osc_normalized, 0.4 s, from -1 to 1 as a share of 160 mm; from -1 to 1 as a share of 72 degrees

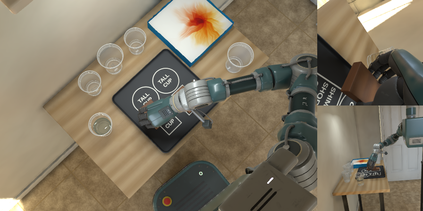R 413 -31 87, 42 8 -91, -3 100 7, 51, tips 15 10 124, 21 76 125, 4 77 125, -12 73 122, -27 72 109. Base. Camera 225 106 1224, 17 -15 -97, -62 -78 1

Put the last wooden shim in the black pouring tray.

[-0.165, -0.187, -0.276, -0.029, -0.003, 0.000, 0.24, 0.000, 0.000, 0.000, 0.000, 0.000, 0.000, 0.000, 0.000, 0.000, 0.000, 0.000, 0.000, 0.000, 0.000, 0.000, 0.000, 0.000, 0.000]
